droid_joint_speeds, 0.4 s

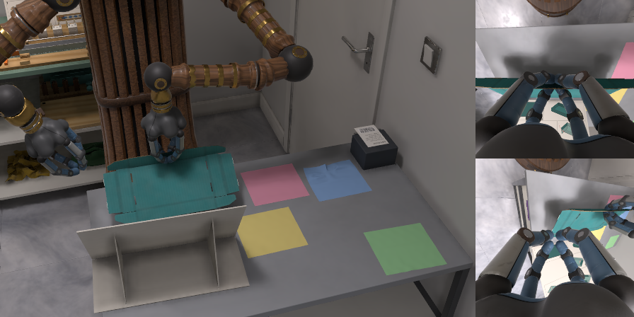R joints 86 57 -83 125 88 -97 -7, 502 -315 220, 0 47 -88, 71 63 33, 13, tips 0 -16 179, 16 0 179, 0 16 179, -16 0 179. L joints 23 69 -93 120 70 -98 45, 481 -49 162, 0 0 -100, -63 78 1, 2, tips 0 11 177, 10 1 177, 0 -11 177, -10 0 177. Torso joints 349. Base. Camera 1901 -323 1296, -74 26 -62, 34 94 -1

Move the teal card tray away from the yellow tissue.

[-0.01, 0.00, 0.00, -0.01, 0.00, 0.00, 0.00, 0.93, 0.000, 0.000, 0.000, 0.000, 0.000, 0.000, 0.000, 0.000, 0.000, 0.000, 0.000, 0.000, 0.01, 0.00, 0.00, 0.00, -0.01, 0.01, -0.01, 1.00, 0.000, 0.000, 0.000, 0.000, 0.000, 0.000, 0.000, 0.000, 0.000, 0.000, 0.000, 0.000, 0.000, -0.026, -0.028, -0.166]
